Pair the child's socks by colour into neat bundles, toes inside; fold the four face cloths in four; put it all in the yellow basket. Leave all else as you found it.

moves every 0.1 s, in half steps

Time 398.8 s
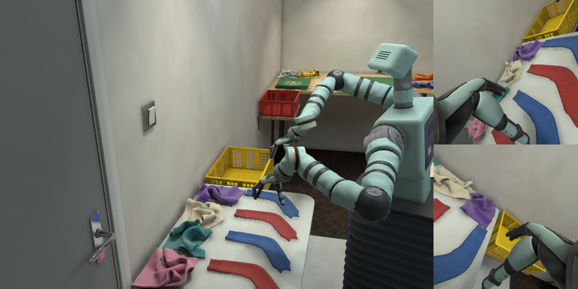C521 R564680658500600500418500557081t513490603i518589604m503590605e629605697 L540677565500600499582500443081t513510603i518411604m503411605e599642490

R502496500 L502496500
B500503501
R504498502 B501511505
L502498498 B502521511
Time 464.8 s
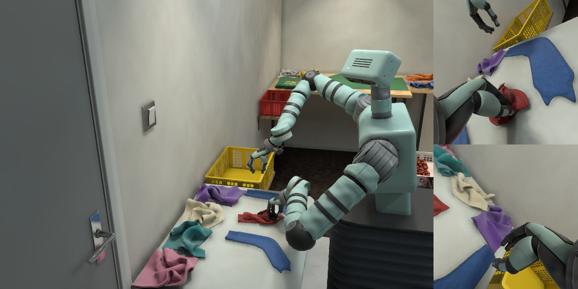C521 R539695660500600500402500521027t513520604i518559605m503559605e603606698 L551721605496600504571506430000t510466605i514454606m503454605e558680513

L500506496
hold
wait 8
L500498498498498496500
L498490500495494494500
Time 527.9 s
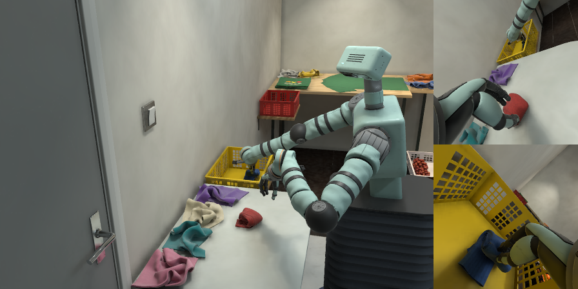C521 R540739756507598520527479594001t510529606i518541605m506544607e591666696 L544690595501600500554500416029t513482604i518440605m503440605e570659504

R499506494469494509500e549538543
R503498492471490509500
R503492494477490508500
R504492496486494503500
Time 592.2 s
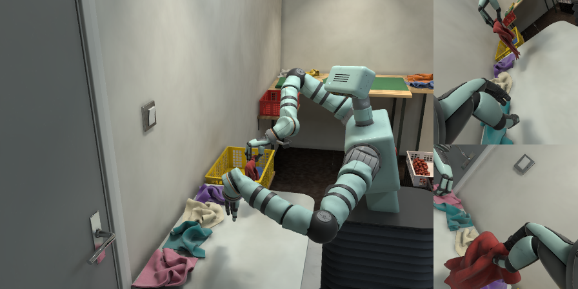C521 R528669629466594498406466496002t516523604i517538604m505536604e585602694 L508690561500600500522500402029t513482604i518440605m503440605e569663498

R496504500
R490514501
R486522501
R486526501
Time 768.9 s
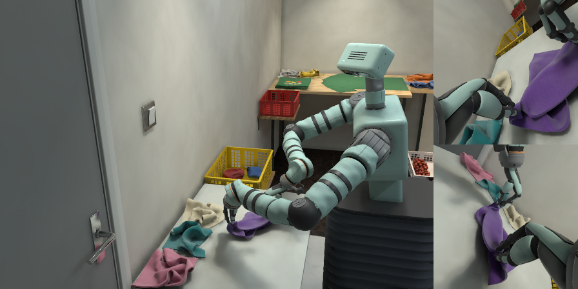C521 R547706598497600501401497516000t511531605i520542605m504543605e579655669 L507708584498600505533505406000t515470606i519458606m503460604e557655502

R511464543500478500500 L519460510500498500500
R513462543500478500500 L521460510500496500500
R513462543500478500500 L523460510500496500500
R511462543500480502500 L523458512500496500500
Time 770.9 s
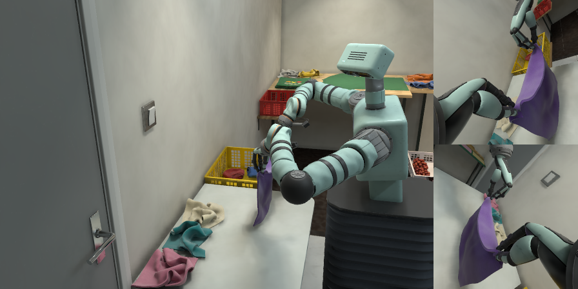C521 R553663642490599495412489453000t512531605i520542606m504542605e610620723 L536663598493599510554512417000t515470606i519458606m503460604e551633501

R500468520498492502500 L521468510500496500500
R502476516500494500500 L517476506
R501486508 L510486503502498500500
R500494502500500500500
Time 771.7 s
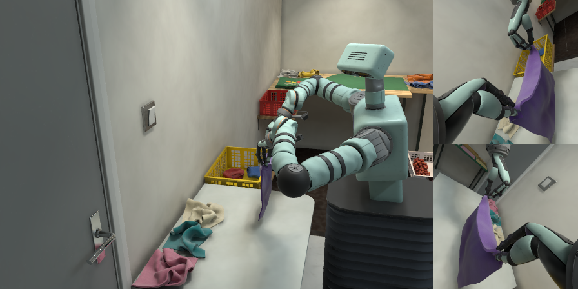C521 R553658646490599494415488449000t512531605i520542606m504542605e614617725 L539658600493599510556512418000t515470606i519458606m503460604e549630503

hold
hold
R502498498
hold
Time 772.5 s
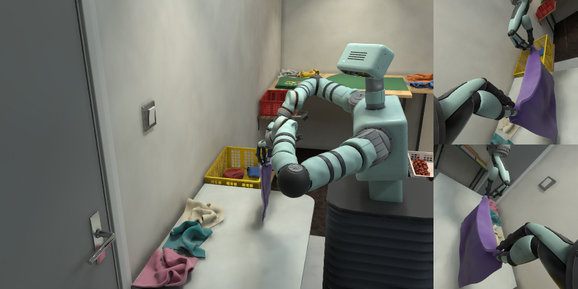C521 R553658646490599494415488449000t512531605i520542606m504542605e614617725 L539658600493599510556512418000t515470606i519458606m503460604e549630503

hold
hold
hold
hold
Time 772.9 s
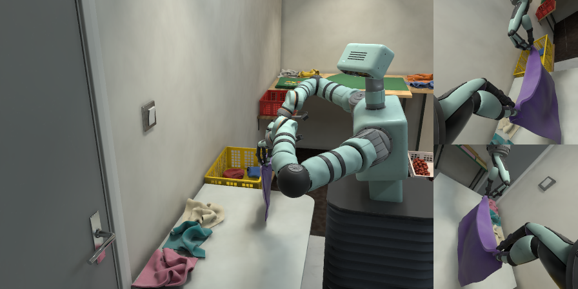C521 R553658646490599494415488449000t512531605i520542606m504542605e614617725 L539658600493599510556512418000t515470606i519458606m503460604e549630503

hold
hold
hold
hold
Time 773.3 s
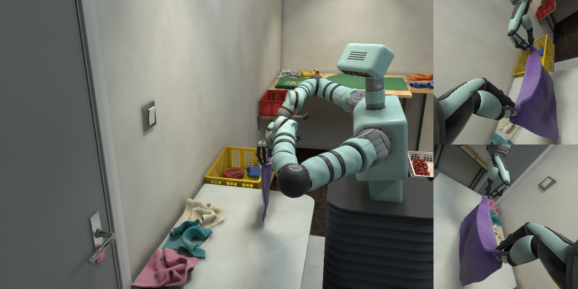C521 R553658646490599494415488449000t512531605i520542606m504542605e614617725 L539658600493599510556512418000t515470606i519458606m503460604e549630503

hold
hold
hold
hold
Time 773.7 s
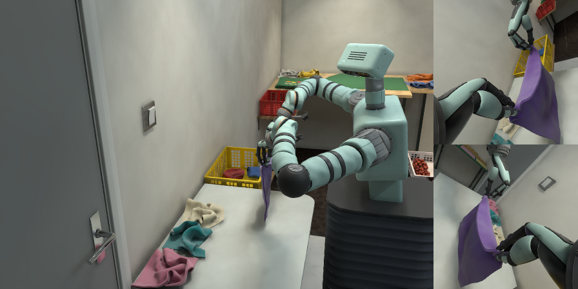C521 R553658646490599494415488449000t512531605i520542606m504542605e614617725 L539658600493599510556512418000t515470606i519458606m503460604e549630503

hold
hold
hold
hold
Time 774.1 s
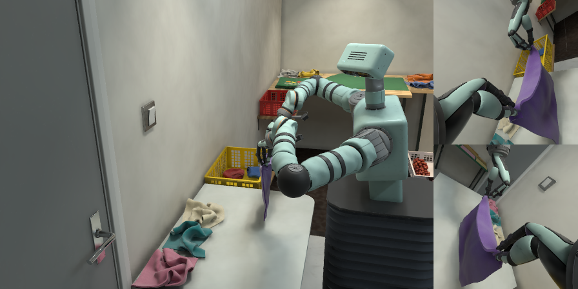C521 R553658646490599494415488449000t512531605i520542606m504542605e614617725 L539658600493599510556512418000t515470606i519458606m503460604e549630503

hold
hold
R506506499502502498500 L504506498498500498500
R508514499502504496500 L504516496496500498500
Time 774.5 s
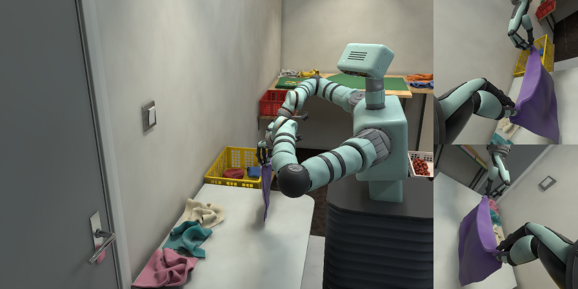C521 R554659646490599494414489450000t512531605i520542606m504542605e614617725 L539659600494599509556511418000t515470606i519458606m503460604e549630503

R502522502502504496500 L500522498496500498500
R494528505502504498500 L494524501498500498500
R487530507 L486528503
R479530508 L479532506
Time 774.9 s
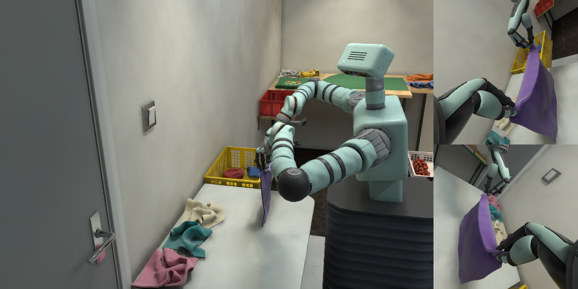C521 R552666647492600495413491452000t512531605i520542606m504542605e612621725 L537665600495600507556509418000t515470606i519458606m503460604e549634504

R477530508 L475532507
R475530509 L475530507
R475528507 L475528509
R475528509 L475528509
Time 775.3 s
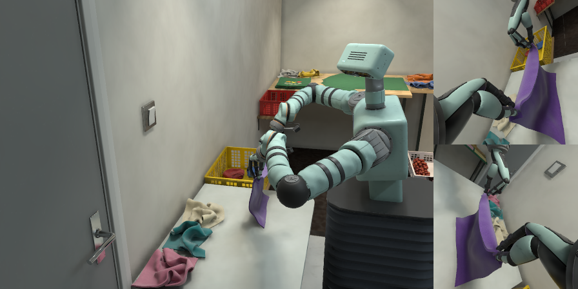C521 R546673649492600495413491452000t512531605i520542606m504542605e611626724 L531673602495600507556509418000t515470606i519458606m503460604e549640506

R473528509 L475528509
R473528509 L473526509
R473526509 L473526509
R473526509 L473526509
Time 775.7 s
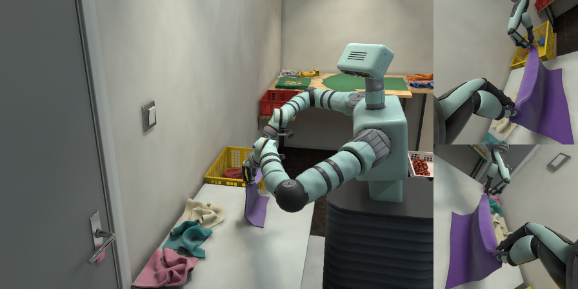C521 R539680651492600495413491452000t512531605i520542606m504542605e608631722 L524680604495600507556509418000t515470606i519458606m503460604e549644508

R473526509 L473526509
R473526509 L473528509
R471526509 L473526509
R471526509 L473526509
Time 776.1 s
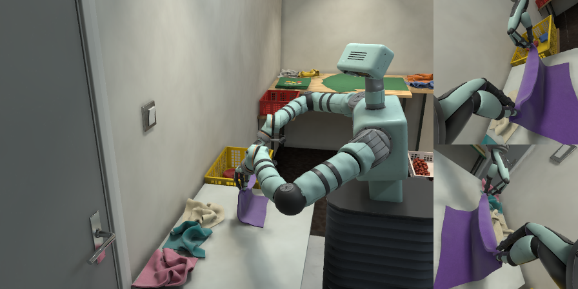C521 R532687653492600495413491452000t512531605i520542606m504542605e606635720 L518687606495600507556508418000t515470606i519458606m503460604e549649511

R473526509 L471526509
R473526507 L471524509
R471526509 L471526507
R473524509 L473526509
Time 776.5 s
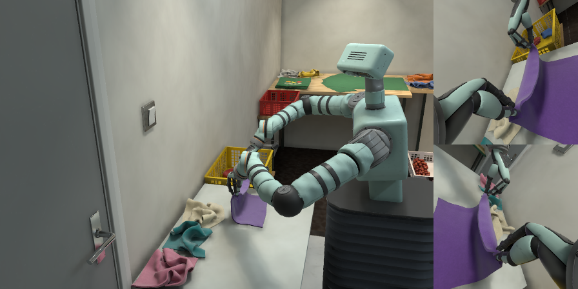C521 R525693655492600495413491452000t512531605i520542606m504542605e603639717 L511693608495600507556508418000t515470606i519458606m503460604e548652515

R475522509 L475522509
R477520508 L479518508
R483514506 L483514506
R488510503 L486510503
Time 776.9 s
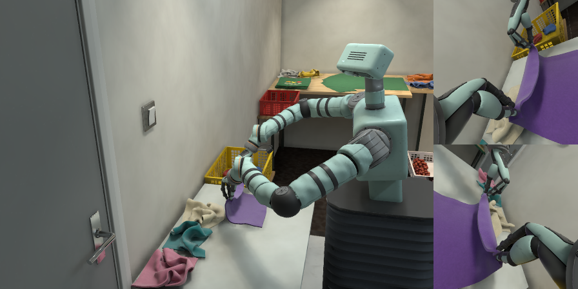C521 R520698657492600495413491452000t512531605i520542606m504542605e601642715 L505698610495600507556508418000t515470606i519458606m503460604e548655519

R494504501
L500498500
hold
hold
R508496499502498500500 L510496497
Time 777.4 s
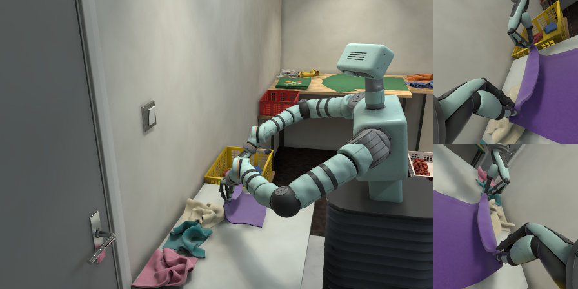C521 R519699657492600495413491452000t512531605i520542606m504542605e600643714 L504699610495600507556509418000t515470606i519458606m503460604e548655520

R512496497502496500500 L515494494498502500500
R515494494500494498500 L521494492498504500500
R519494494500492498500 L527494489500506498500
R523496493500490498500 L531496487500506498500
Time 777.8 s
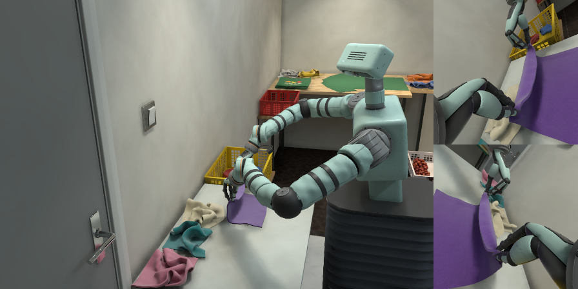C521 R522699656493600496415492448000t512531605i520542606m504542605e601642715 L508699608496600507554508416000t515470606i519458606m503460604e548654517

R527498493502490498500 L533496488498506500500
R529498491502492500500 L535498488498506500500
R531500491500496500500 L535502490
R533506490 L533506490
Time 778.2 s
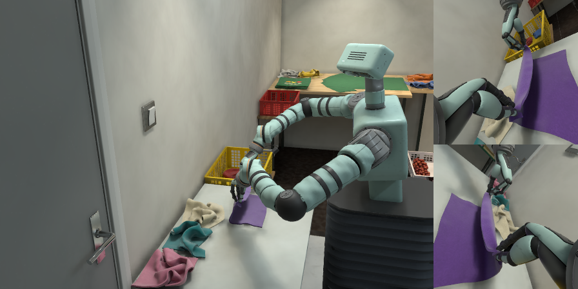C521 R528699654494600496418493444000t512531605i520542606m504542605e604642717 L515699606496600506551507414000t515470606i519458606m503460604e550655513

R533510490 L533510490
R533514488 L533514490
R533514488 L531514491500500498500
R531516491 L529516491
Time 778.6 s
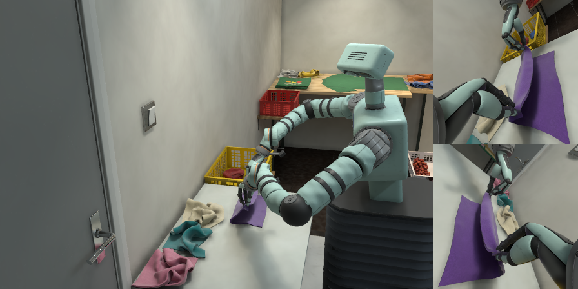C521 R535703652494600496418493444000t512531605i520542606m504542605e607644719 L522702604496600506551507414000t515470606i519458606m503460604e553657510

R529518493 L529518491
R527520493 L527520491
R525522493 L527522491
R523524492 L523524493
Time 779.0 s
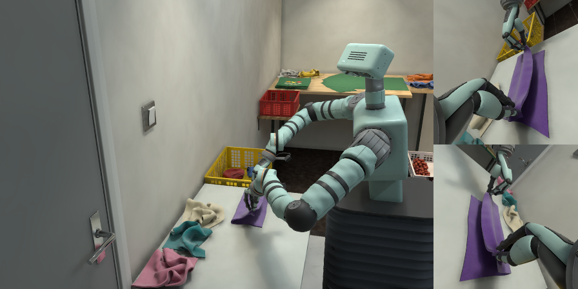C521 R541708650494600496418493444000t512531605i520542606m504542605e610649719 L528707602496600506551507414000t515470606i519458606m503460604e557660507

R521526494 L521526494
R519528494 L519528494
R517528494 L516528496
R514526497 L514526497
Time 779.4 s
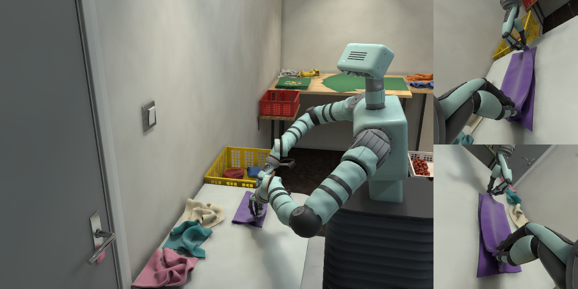C521 R545714649494600496418493444000t512531605i520542606m504542605e613654719 L532714600497600506551507414000t515470606i519458606m503460604e560664506

R510524497 L510524497
R506520497 L508520497
R504514500 L504512500
R504506500 L502506500
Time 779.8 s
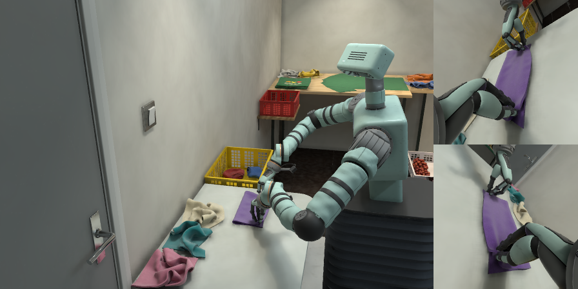C521 R546719649494600496418493444000t512531605i520542606m504542605e614657718 L533719600497600506551507414000t515470606i519458606m503460604e562667506

hold
hold
hold
R498502500502500498500e485490496 L498502500498500498500
R494504501503500494500e479488492 L496504502494500497500
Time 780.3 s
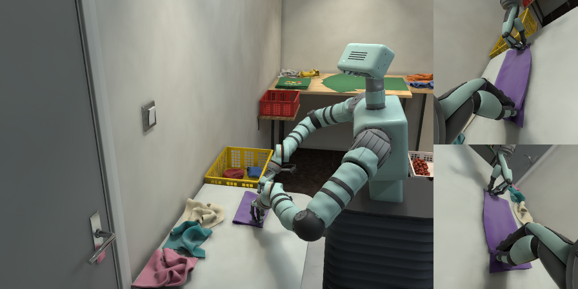C521 R546720649495600496418494444000t512531605i520542606m504542605e613656717 L533720600497600505551506414000t515470606i519458606m503460604e562667507

R494502501504500496500 L496502502
hold
hold
R502500502
Rt503523490
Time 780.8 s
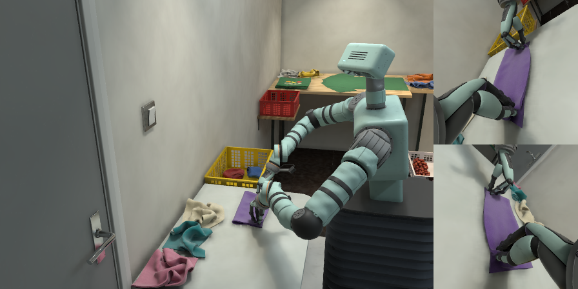C521 R545720649497600498418496443000t512531605i520542605m504542605e611656717 L533720600498600503551503414000t515470606i519458606m503460604e561667508

R502500504t502515494i497494497m499499499 L502500498t500482493i498508497m500498500
R506500503t501498498i498508500m499512500 L504500496t498500497i499492500m500486501
R509500505t501486499i499519500m499519500 L503498494t498512499i500483501m500482501
R507500505t501483500i499520499 L505498493t499518500i499484499m500483501
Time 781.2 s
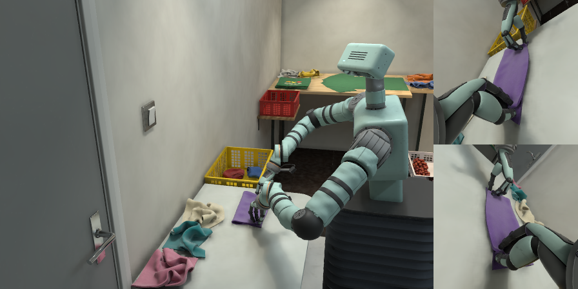C521 R546721650497600498418496443017t513525604i518554606m503556605e612656717 L533721599498600503551503414015t513474605i518448606m503446605e561667507

R506498503i499518499m500516500 L505498493i499482498m501484500
R508498503i499512499m500511500 L503498494t500506500i499486498m501488500
R506498503t500498500i499508499 L504498496i500490499m501491500
R506498503 L506496495i500498500m500496500
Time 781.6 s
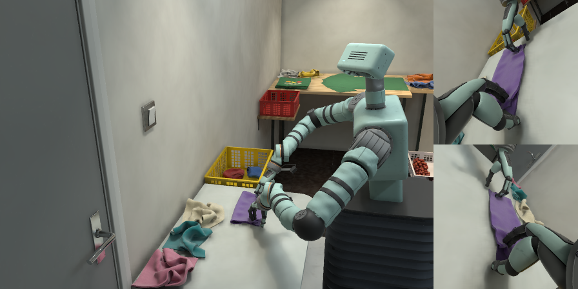C521 R547721651497600498418496443041t512515604i517569604m503568605e613655718 L534721598498600503551503414039t513484605i517432604m504432605e562667506

R506498503i500501500 L505496493i500504501
R506498503i500498500m501499500 L505498493i500505501m500501500
R506496501i500497501m501498500 Li500504501m500505501
Ri500496501m500497500 Li501503501m499505501
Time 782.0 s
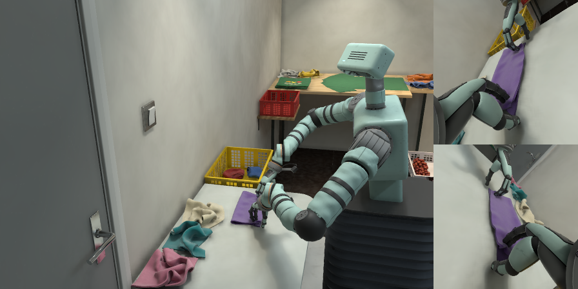C521 R548721651497600498418496443040t512515604i517568605m504568605e614655719 L534721597498600503551503414036t513484605i517436605m504434605e563666505

R502498500i501496501m500496500 Li501503500m499505500
Ri501496500m500496500
Ri501497500m500497500
Ri500498500m500497500 Lm500501500
Ri500498500
R502496500m500499501 L502496500
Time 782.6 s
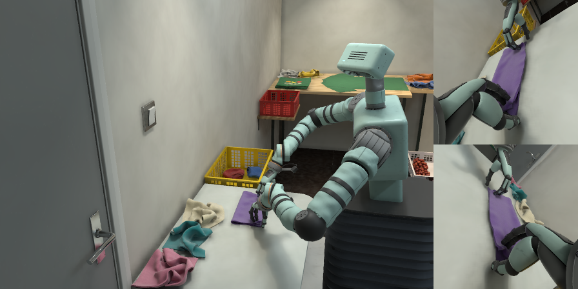C521 R548721651497600498418496443035t512515604i518563605m504563605e614655719 L534721597498600503551503414033t513484605i518439605m503438605e562666505

R504484500i500499501m500499501 L504484500
R504472502500498500500 L504472498
R502466502500494500500i500501500m500501500 L501464494500504500500i500499500m500499500
R502464500500488500500 L499458490500508500500
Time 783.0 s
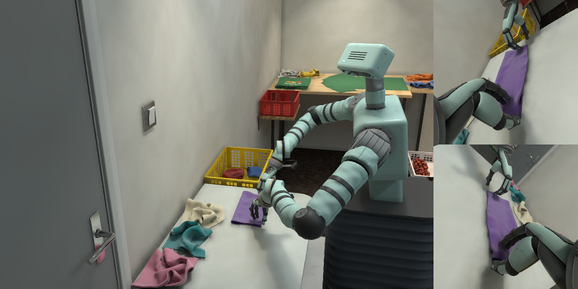C521 R548716651497600498419496442034t512515604i518562606m504562606e614652720 L534716597498600503550503413033t513484605i518439605m503438605e561663504

R500464498500482500500 L496454482502512500500
R496466496500480500500 L491452471502514500500
R493468495500478500500 L486454459500514500500
R491474493500476500500 L483460452500516500500
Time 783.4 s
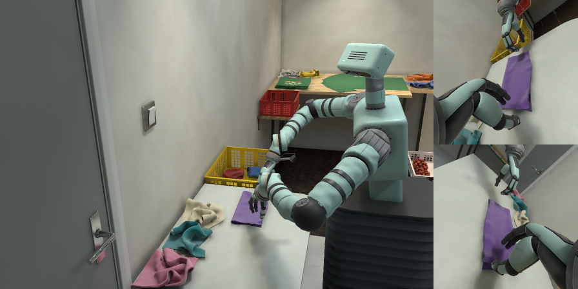C521 R547709651497600498429496430035t512515604i518563605m504563606e611644721 L532706590498600504541504409034t513484605i518438605m503438605e560652497

R489480493500478500500 L480466448502514502500
R489484491500480500500 L480472448502512500500
R489490491500484500500 L481480454500510500500
R491494493500490500500 L484488463500508500500
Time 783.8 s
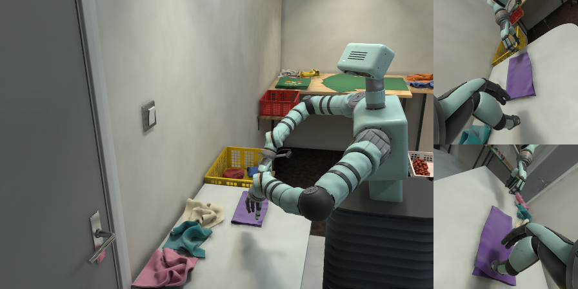C521 R544706649498600497440496420035t512515604i518563605m504563606e606640719 L528700579498600505532505405034t513484605i518438605m503438605e563640490

R498496496500494500500 L492492481
L499496494
hold
hold
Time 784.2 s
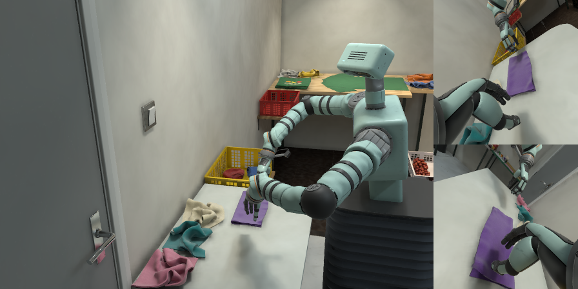C521 R544706648498600497442496418035t512515604i518563605m504563606e605639719 L526700577498600505530505405034t513484605i518438605m503438605e563638489

hold
hold
R495498490500496500500t500498500i500502500m500502500
R486498479500490500500
R479500470500484500500
